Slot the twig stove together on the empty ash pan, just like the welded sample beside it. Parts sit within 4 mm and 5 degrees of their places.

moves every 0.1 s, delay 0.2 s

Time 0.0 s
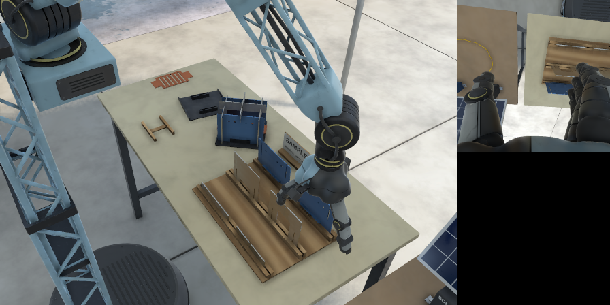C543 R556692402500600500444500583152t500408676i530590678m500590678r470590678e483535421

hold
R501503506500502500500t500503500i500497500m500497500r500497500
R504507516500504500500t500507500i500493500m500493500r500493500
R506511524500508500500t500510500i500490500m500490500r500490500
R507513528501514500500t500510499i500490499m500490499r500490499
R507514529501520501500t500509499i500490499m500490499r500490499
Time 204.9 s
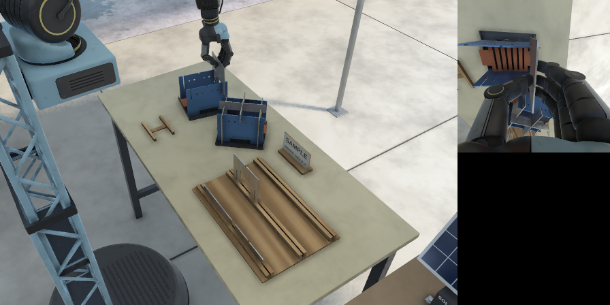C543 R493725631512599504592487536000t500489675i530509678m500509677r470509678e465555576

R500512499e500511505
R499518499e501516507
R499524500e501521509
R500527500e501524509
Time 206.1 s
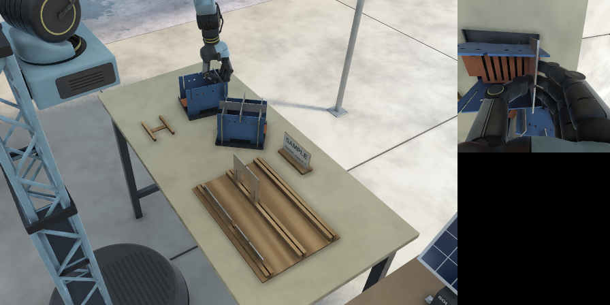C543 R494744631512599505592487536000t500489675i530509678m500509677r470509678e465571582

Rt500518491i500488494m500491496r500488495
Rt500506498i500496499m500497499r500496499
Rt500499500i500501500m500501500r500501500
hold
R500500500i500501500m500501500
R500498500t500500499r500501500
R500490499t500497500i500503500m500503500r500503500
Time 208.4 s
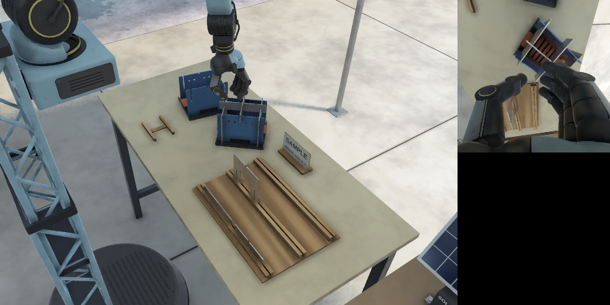C543 R507717561509599505588489546024t500475675i530523678m500523678r470523678e480535547

R512503437499497501500e522501465
R512504438499497501500e522503464
R512506438499498501500e522505462
R512509437499498501500e522508461
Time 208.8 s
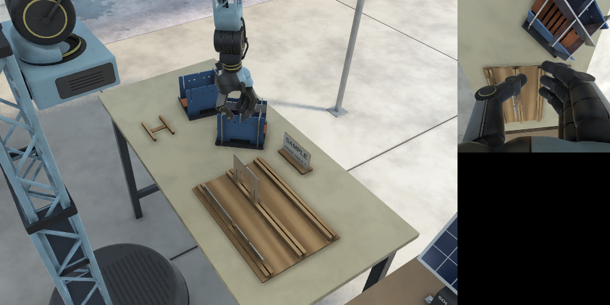C543 R512718534508600505587491549024t500475675i530523678m500523678r470523678e489534532

R511511438500498501500e521511461
R511515441e521516464
R510519447499499500500
R507523463
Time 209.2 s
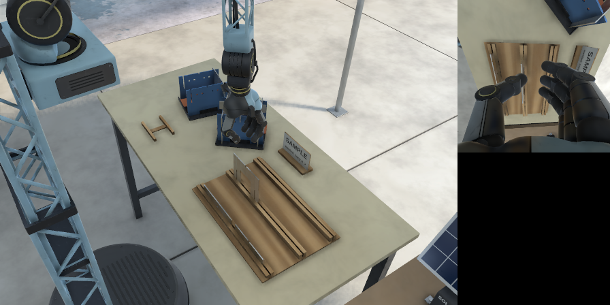C543 R517722508506600505585492552024t500475675i530523678m500523678r470523678e498538516

R504524482
R501516494
hold
hold
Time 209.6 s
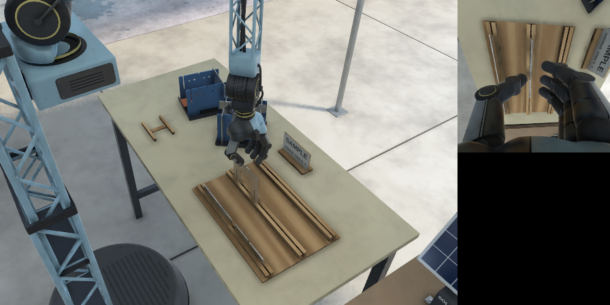C543 R520732494506600504585493553024t500475675i530523678m500523678r470523678e506548509

R500499500500500500500
hold
R500500500
hold
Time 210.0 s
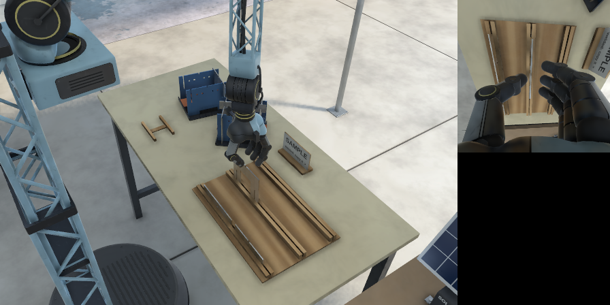C543 R520732494506600504585493553024t500475675i530523678m500523678r470523678e506549510

hold
hold
R500501500
hold
hold
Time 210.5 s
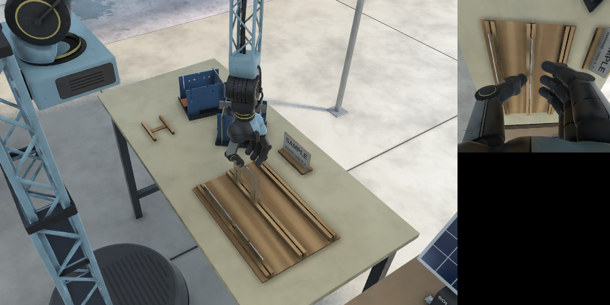C543 R520732494506600504585493553024t500475675i530523678m500523678r470523678e506549510

hold
R500507500t500503500i500496500m500497500r500496500
R500513500t500504500i500495500m500495500r500494500
R499517500i500495500
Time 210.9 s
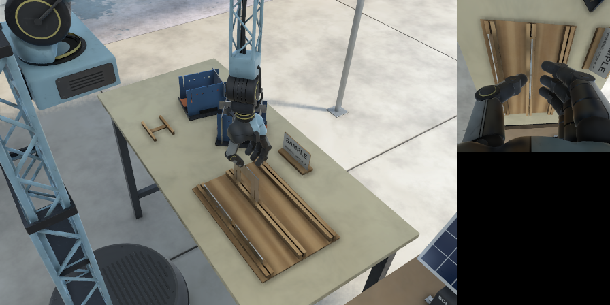C543 R520732494506600504585493553024t500475675i530523678m500523678r470522678e507549510

R500517500t500504500i500495500m500495500r500494500
R500517500t500504500i500495500m500495500r500494500
R500515500t500504500i500495500m500495500r500494500
R499509500t500504501i500494500m500495500r500494500
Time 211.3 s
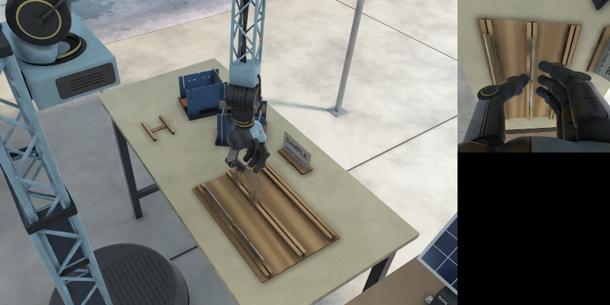C543 R520740494506600504585493553014t500479675i530517678m500517678r470516678e509556513

R500503500t500504501i500494500m500495500r500494500
Rt500504500i500494500m500495500
Rt500506500m500495500
Rt500505498i500498499m500498499r500497498
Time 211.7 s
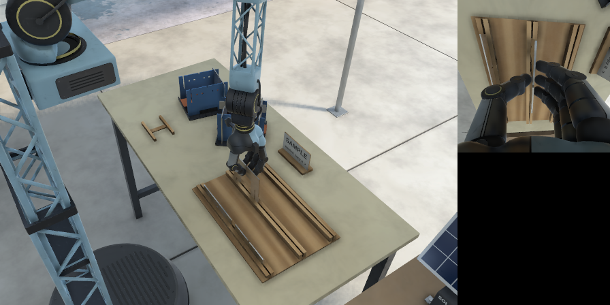C543 R520743494506600504585493553004t500484676i530510678m500511678r470509679e510561515

Rt500514493i500493496m500495497r500491496
Rt500522488i500488494m500490495r500486494
Rt500524487i500487494m500488495r500485493
Ri500486494m500488495r500484493
hold
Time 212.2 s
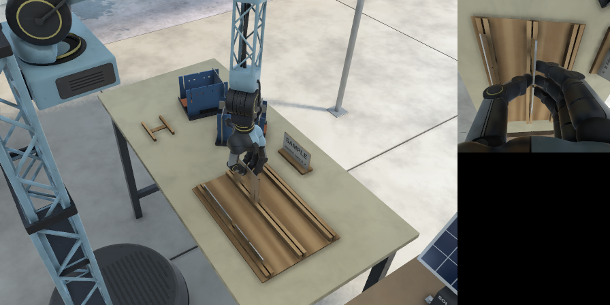C543 R520743494506600504585493553000t500487675i530508678m500508677r470507678e510561516

hold
Rr500485493
hold
R500498500
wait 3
R500491499
